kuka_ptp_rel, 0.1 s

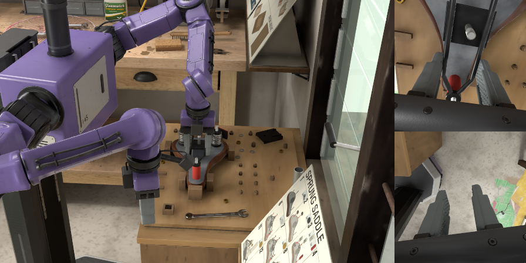R joints 146 80 50 119 63 122 -30, 409 -351 1038, 0 0 -100, 42 -91 0, 34. L joints 117 33 61 119 80 83 155, 403 89 914, 0 3 -100, 98 19 0, 48. Torso joints 722. Base. Camera 737 -1179 1793, -22 82 -53, 97 26 1

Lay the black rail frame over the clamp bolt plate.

L: PTP_REL {A1 -0.11, A2 -0.07, A3 -0.04, A4 -0.21, A5 -0.02, A6 -0.05, A7 -0.10}
L: GRIP(38.0)
